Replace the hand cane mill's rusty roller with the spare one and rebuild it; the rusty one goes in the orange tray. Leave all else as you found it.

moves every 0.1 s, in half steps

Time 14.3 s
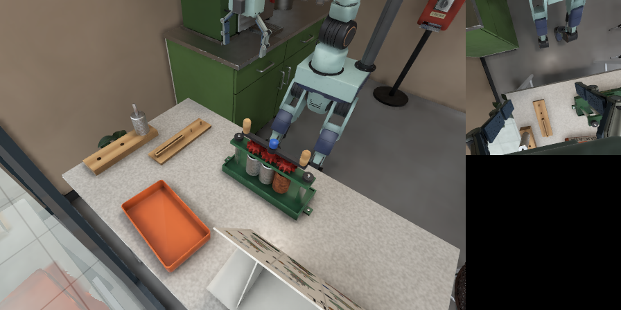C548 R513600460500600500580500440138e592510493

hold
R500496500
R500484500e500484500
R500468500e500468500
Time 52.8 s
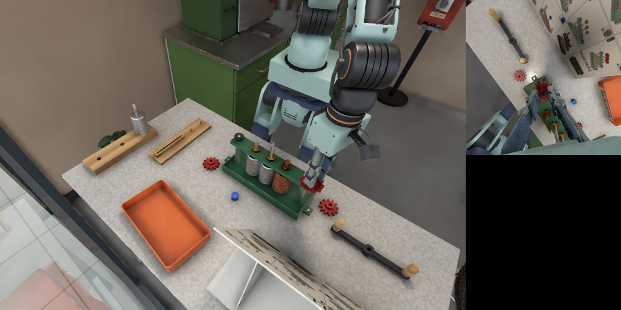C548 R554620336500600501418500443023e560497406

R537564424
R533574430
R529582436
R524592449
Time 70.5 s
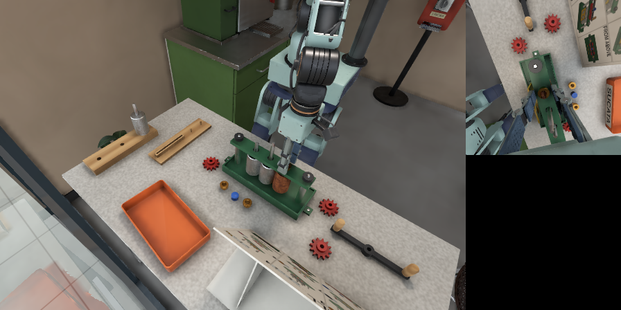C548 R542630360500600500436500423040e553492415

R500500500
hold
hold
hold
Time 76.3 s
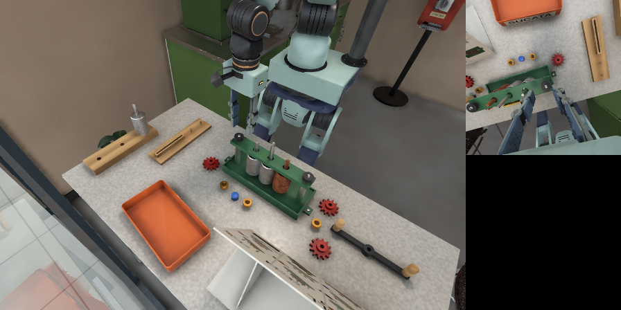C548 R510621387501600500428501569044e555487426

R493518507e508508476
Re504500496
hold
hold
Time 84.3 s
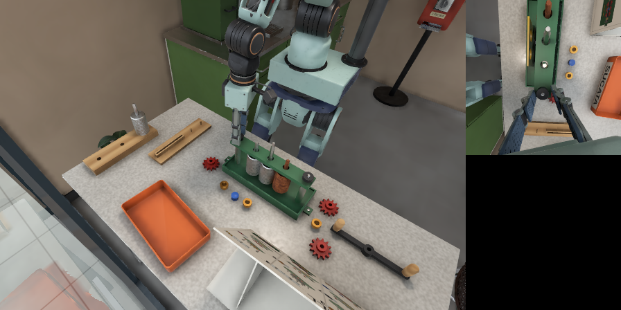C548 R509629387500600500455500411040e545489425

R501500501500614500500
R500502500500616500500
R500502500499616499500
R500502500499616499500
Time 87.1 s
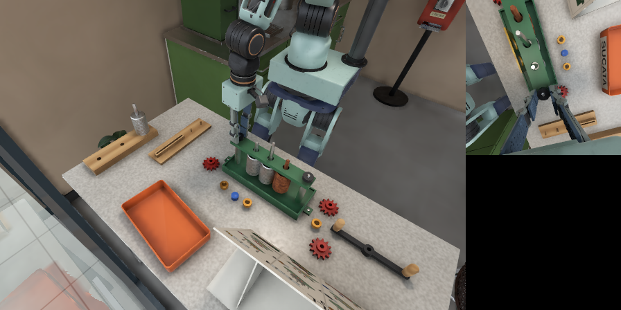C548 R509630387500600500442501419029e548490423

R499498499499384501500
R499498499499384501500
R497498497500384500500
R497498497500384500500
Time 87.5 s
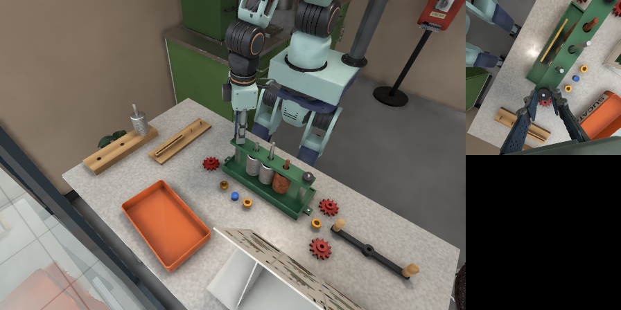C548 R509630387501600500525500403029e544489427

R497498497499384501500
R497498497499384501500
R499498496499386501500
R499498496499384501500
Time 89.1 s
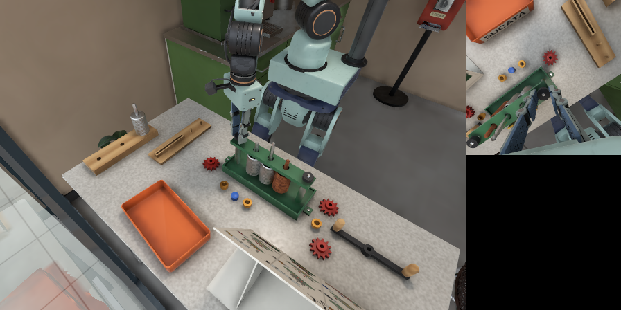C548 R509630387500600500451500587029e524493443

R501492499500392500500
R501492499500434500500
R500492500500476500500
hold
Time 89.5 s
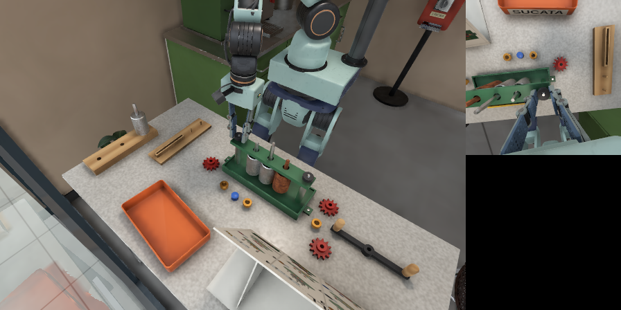C548 R509629387500600500414500551029e520495446

hold
R500492500500502500511
hold
hold
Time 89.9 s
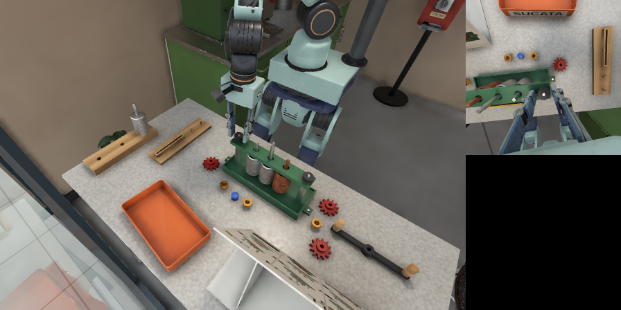C548 R509628386500600500414500552038e520494446

hold
R501502501501508499500
R501502501500548500500
R501502501500592500500
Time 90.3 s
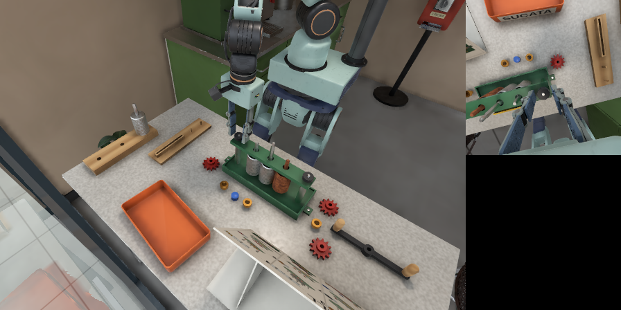C548 R509629387500600500423500564040e522494445

R503500500499612499500
R500500500499616499500
R500500500500616500500
R499500499500616500500
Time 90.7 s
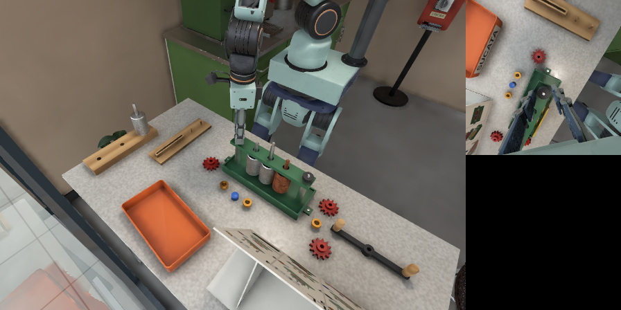C548 R509629387500600500510500600040e528491440

R499500499500616500500
R500500500500616500500
R501500501500616500500
R501500501500614500500
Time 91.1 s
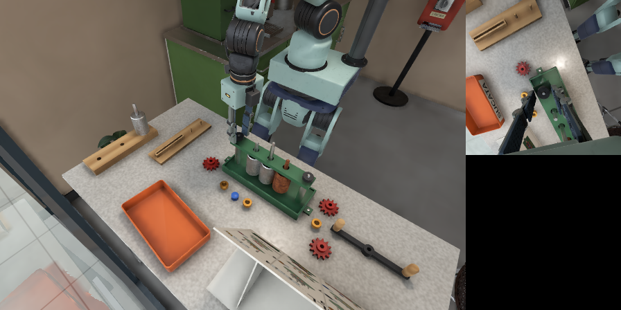C548 R509629387500600500582500557040e534490436

R500500500500616500500
R500500500500616500500
R500500500500616500500
R500500500499616499500
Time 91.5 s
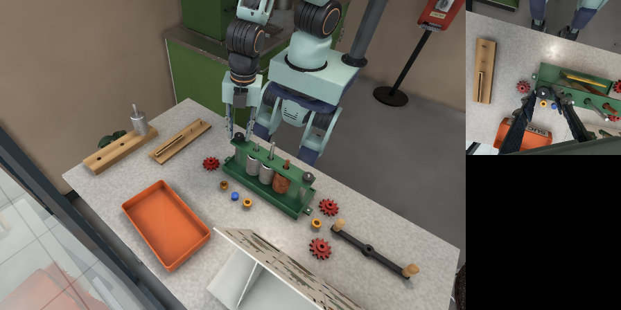C548 R509629387500600500596500472040e538489432

R500500500499616499500
R500500500500616500500
R501500499500614500500
R501500499500614500500
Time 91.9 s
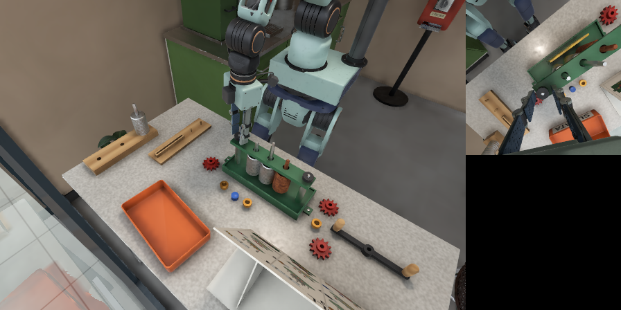C548 R509629387500600500540500408040e542489429

R500500500500616500500
R500502500500616500500
R500502500500616500500
R500500500500616500500
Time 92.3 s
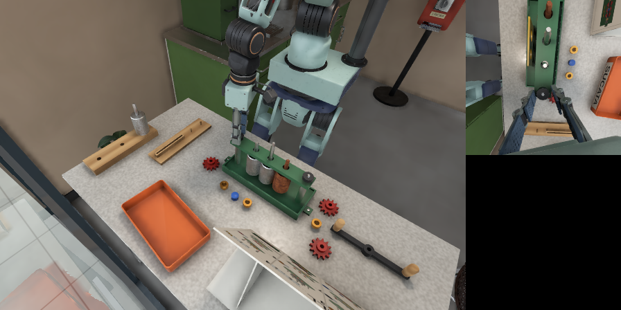C548 R509629387500600500455500410040e546489425

R500500500499614499500
R500500500499616499500
R500502500500618500500
R500502500500616500500
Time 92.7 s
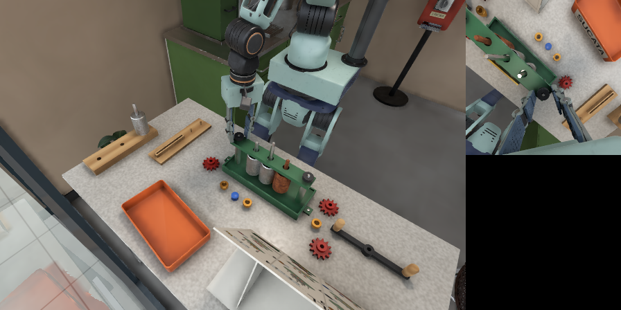C548 R509629387500600500403500477040e550490421

R500502500500616500500
R500500500500616500500
R500500500500616500500e521506484
R500500500500608500500
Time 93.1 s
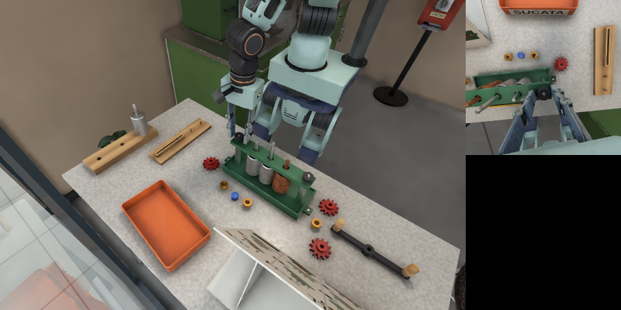C548 R509630387500600500420500560040e555491417

R500500500500568500500
hold
hold
hold
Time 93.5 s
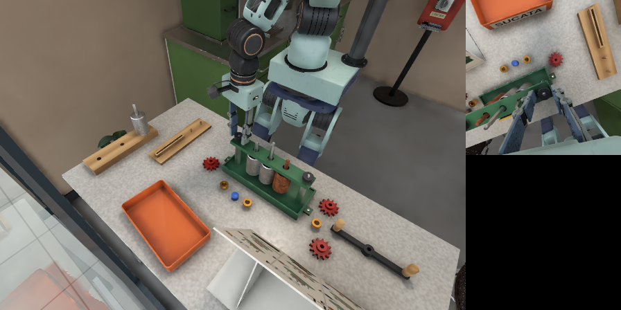C548 R509629387500600500433500574040e557491416

R500500500500500500482
hold
hold
hold
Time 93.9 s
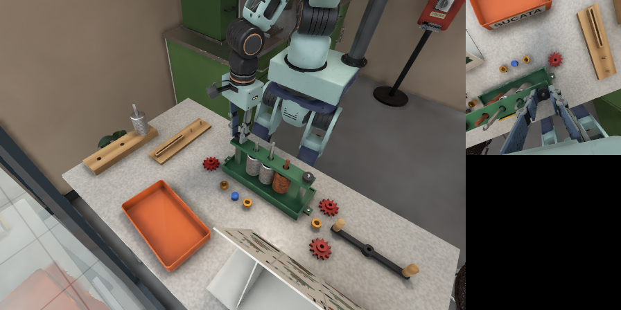C548 R509629387500600500433500575028e557491416

hold
hold
R503500497500474500493
R503500497500426500500
R501500499500394500500
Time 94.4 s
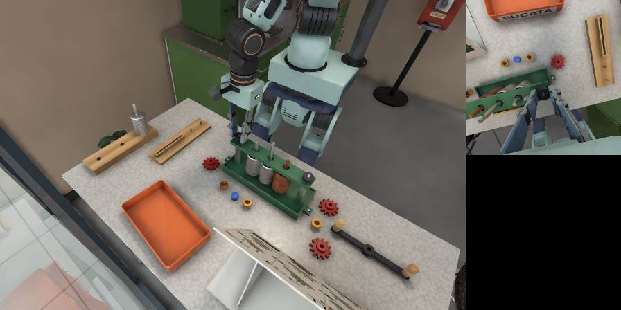C548 R509629387500600500423500564028e556491417

R501500499500382500500
R501500499500382500500
R501500499500384500500
R500500500501384501500
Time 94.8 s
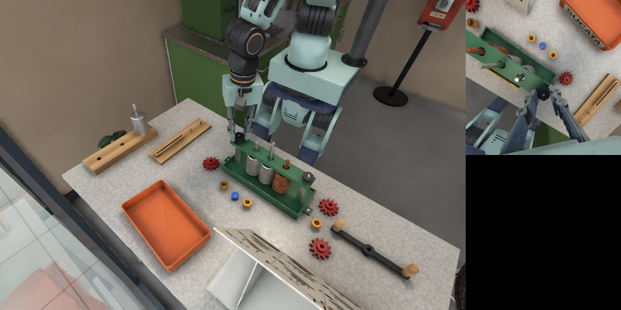C548 R509629387500600500404500472028e551490421

R499500499501384501500
R499500499500382500500
R499500499500384500500
R499500499500386500500
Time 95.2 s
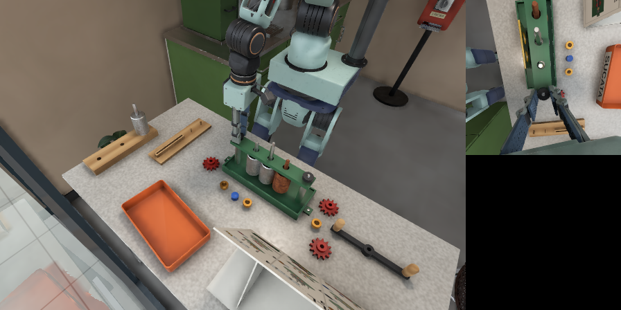C548 R509629387500600500461500408028e547489425

R497500497500386500500
R497500497500384500500
R497500497500384500500
R496500496500384500500
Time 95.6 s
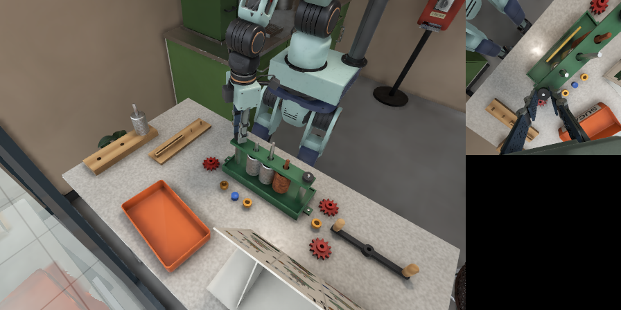C548 R509629387500600500545500411028e543489428

R496500496499384501500
R497500494499384501500
R497500494500384503500
R497500494499384501500
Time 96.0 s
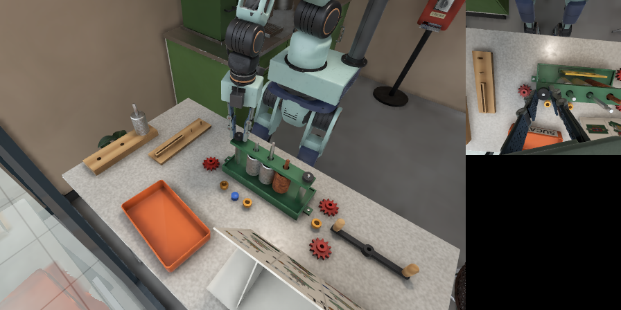C548 R509629387500600500597500478028e539489432

R497500494499384501500
R500500494499384501500
R500500494499384501500
R500500494500382500500
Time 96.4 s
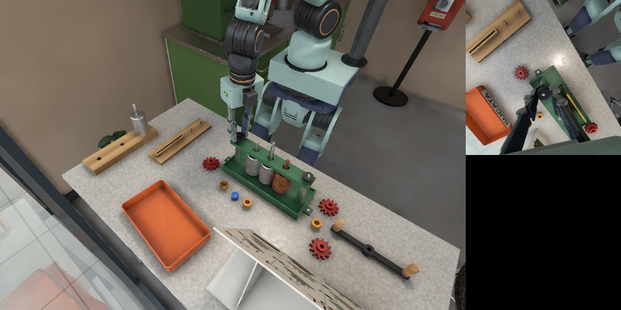C548 R509629387500600500580499560028e534490435

R500498494500382500500
R502498496499384501500
R502496496500384500500
R502494496500384500500
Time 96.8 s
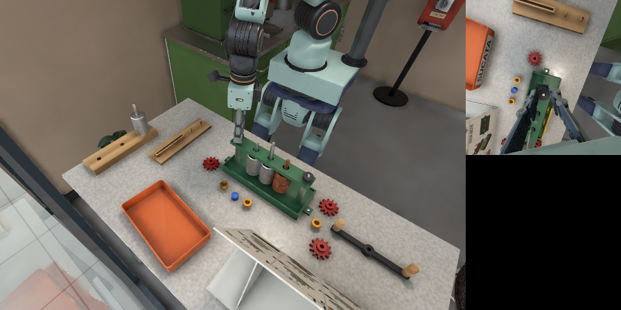C548 R509629387500600501504500600028e529491439

R503494497500384500500
R501494499500386500500e467510529
R501494499501384499500
R501494499501410499500
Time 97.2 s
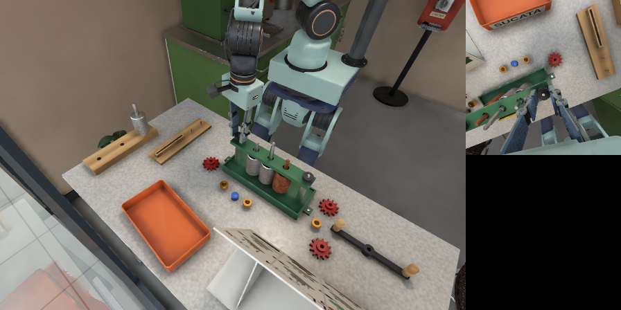C548 R509629387500600500434500575028e522494444

R501494499500458500500
R500494500500490500500
hold
hold
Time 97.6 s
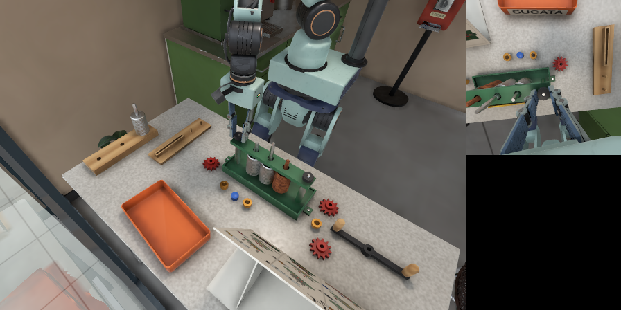C548 R509629387500600500414500551028e520494446

R500494500500500500512
hold
hold
hold
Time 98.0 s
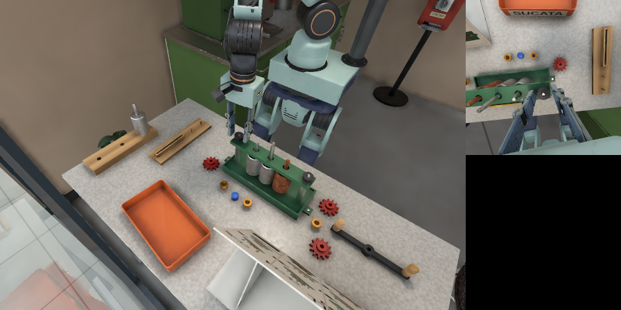C548 R509628387500600500414500551040e521494446

R501502501500526500500
R501502501500570500500
R503500500500600500500
R501500499500610500500
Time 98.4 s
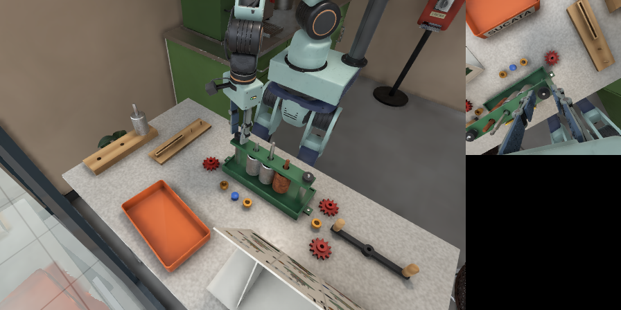C548 R509628387500600500454500589040e524492443

R500500500499610501500
R499500501499610501500
R500500500499610499500
R499500499499610499500
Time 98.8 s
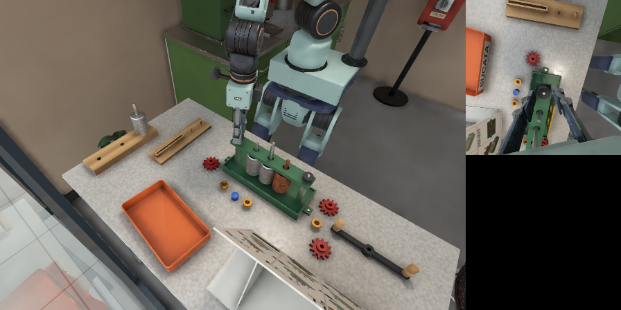C548 R509628387500600500525500597040e530490439

R500500500500612500500
R501500501500610500500
R500500500500610500500
R500500500500612500500
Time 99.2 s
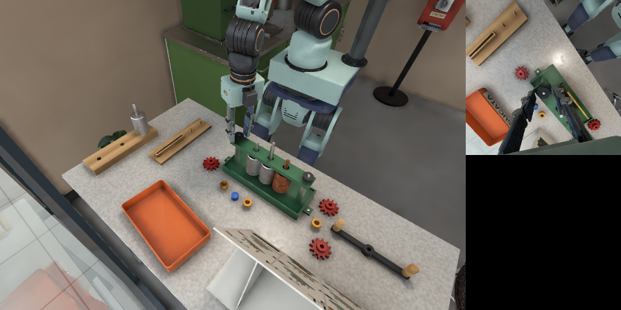C548 R509629387500600500593500537040e535489435

R501500499500610500500
R500500500500610500500
R500500500499610499500
R500500500499610499500
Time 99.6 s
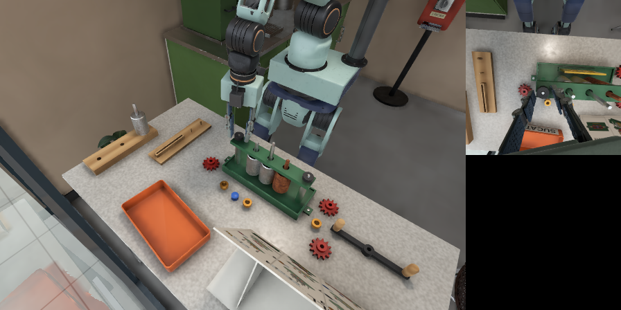C548 R509629387500600500590500455040e539489431

R500500500500610500500
R500500500500610500500
R500502500500610500500
R500502500500612500500
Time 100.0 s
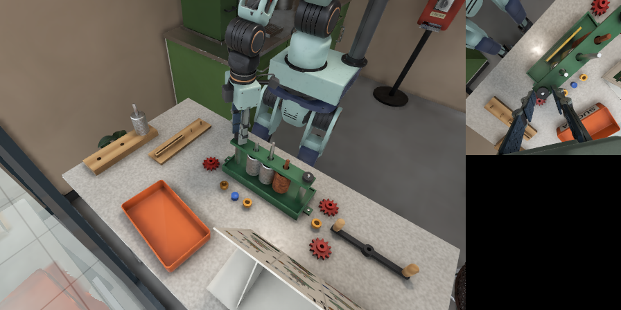C548 R509629387500600500527500404040e543489428

R501500499500612500500
R501500499500610500500
R500500500499610499500
R500502500499610499500
